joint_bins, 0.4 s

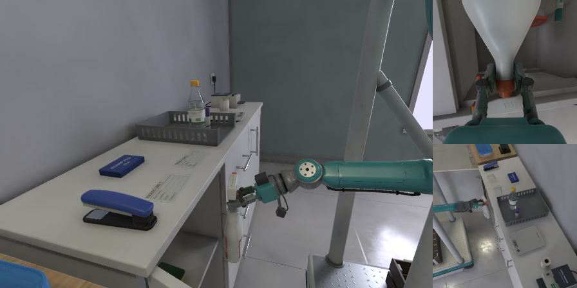R joints 5 -34 117 44 -23 -49, 678 32 248, 90 20 -40, -22 98 0, 32. Camera 529 603 651, 30 -89 -35, -95 -31 -4

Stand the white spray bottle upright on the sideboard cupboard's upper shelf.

120 130 123 117 136 140 0
